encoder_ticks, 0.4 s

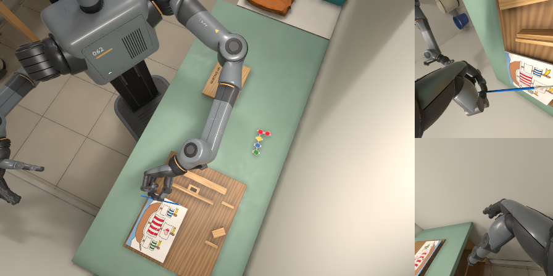R joints -48 7 65 134 -99 52 -140, 283 -504 911, 82 29 -49, 33 -94 -1, 96, tips 17 -13 122, 29 106 124, 6 107 125, -18 107 121. L joints 78 31 -81 74 -27 36 1, 575 -217 909, 52 -83 -21, 82 42 38, 0, tips 17 -38 107, 24 -50 109, 6 -44 69, -13 -41 61. Torso joints 507. Camera 675 -83 1654, -19 17 -97, 63 78 1
1506,2123,2783,3575,924,2640,455,96,17,-13,122,29,106,124,6,107,125,-18,107,121,2936,2397,1125,2892,1739,2459,2057,0,17,-38,107,24,-50,109,6,-44,69,-13,-41,61,507

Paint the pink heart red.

1507,2124,2783,3574,924,2640,455,96,17,-13,122,29,106,124,6,107,125,-18,107,121,2933,2539,1123,2970,1755,2553,2128,0,18,-41,106,24,-46,106,6,-44,69,-13,-41,62,507
